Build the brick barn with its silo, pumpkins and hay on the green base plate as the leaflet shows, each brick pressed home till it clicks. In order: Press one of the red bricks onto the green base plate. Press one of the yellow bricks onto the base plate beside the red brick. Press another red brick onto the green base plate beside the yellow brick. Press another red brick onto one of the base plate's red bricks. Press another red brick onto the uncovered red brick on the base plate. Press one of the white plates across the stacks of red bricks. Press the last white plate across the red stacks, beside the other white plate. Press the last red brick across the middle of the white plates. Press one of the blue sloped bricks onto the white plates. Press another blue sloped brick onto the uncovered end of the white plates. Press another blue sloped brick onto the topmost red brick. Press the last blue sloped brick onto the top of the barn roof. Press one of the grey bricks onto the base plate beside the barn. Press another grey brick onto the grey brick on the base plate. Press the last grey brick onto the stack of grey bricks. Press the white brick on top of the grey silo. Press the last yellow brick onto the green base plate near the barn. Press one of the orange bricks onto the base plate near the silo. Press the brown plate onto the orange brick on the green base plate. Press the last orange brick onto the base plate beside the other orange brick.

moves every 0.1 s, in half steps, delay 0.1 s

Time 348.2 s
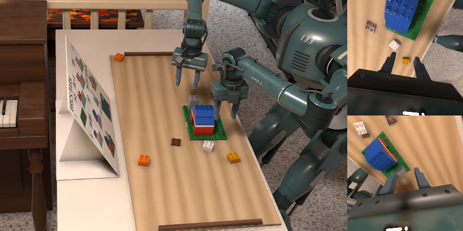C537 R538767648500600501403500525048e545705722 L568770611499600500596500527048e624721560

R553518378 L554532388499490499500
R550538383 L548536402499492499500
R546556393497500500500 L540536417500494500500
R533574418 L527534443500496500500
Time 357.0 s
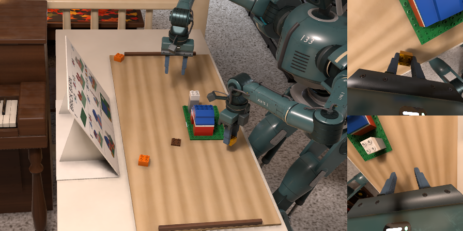C537 R525773683500600499400500502048e546711755 L573788611500600500557500582030e627730558

R411514601500520500500e515512543 L488506555500426500500
R411516601500518500500 L489512550500434500500
R409518599501518501500 L493516542500446500500
R411522598501518501500 L494520529500460500500
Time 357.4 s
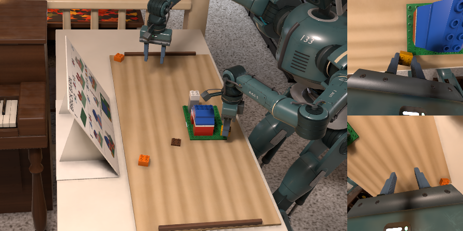C537 R505775704501600499401501516048e549714765 L570789622500600500509500600030e618731564

R411524598501518501500 L495522518500474500500
R411528598500518500500 L498516507500488500500
R415532594500518500500
R423534584501516501500 L500500500
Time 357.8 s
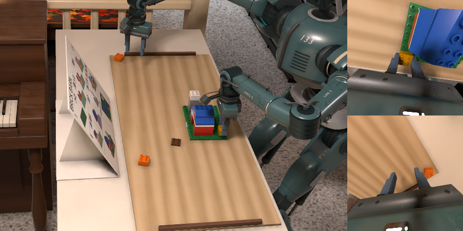C537 R487781725501600500404501529048e549719766 L569793627500600500488500599030e615734567

R433534569501514501500
R453532546500510503500
R472528526
R487518509501502501500
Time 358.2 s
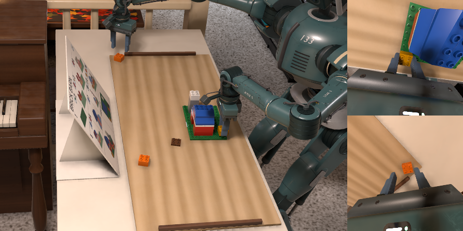C537 R473788741501600500408501539048e545724759 L569793627500600500488500599030e615734567

hold
hold
R500500500
hold
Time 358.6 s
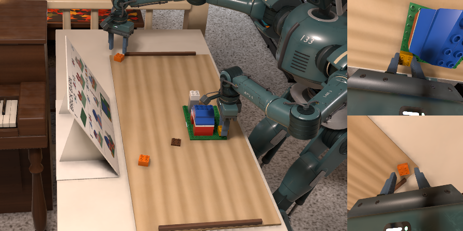C537 R472790742500600500408500540048e545726757 L569793627500600500488500599030e615734567

hold
L501500501
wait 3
R506514500 L499510499
R511530500 L496518498
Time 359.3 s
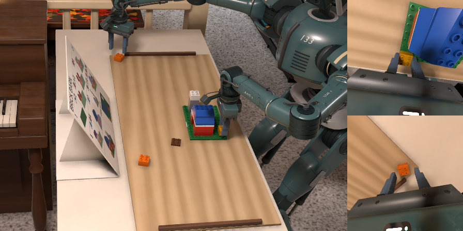C537 R472790742500600500408500540048e545726757 L569793627500600500488500599030e615734567

R510538502500498500500 L494516500
R503536500 L494506503
R500528500 L496504498
R499518499 L499504493
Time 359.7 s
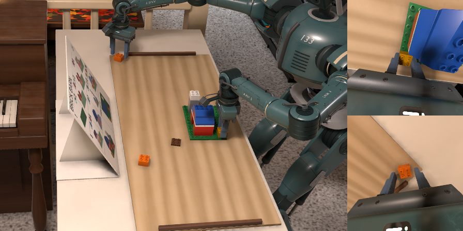C537 R473796742500600500408500539048e545728759 L568795627500600500489500599030e614735567

R500506500 L503504494e504494496
R500502500500500500460 L507504502
R500500500500500500460 L503504506
R500500500500500500460 L497504506
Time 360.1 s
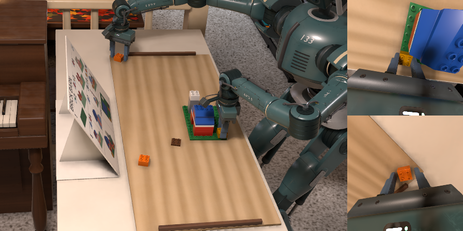C537 R473799742500600500408500539045e545729758 L569795626499600500488500599030e615734567

R500500500500500500464 L499504499
L502506493
L500520494
L501532499
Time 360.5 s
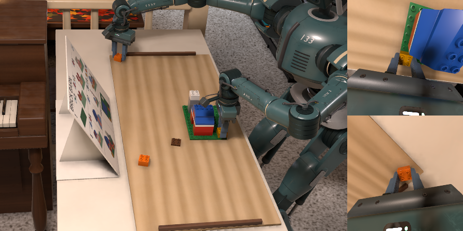C537 R473799742500600500408500539030e545729758 L569795627500600500489500599030e614734567

L500530500
hold
hold
hold
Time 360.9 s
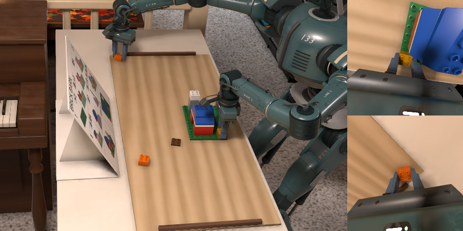C537 R474799742500600500408500539030e545729758 L569796626499600500488500599030e614735567

hold
hold
R496502498
R494502497
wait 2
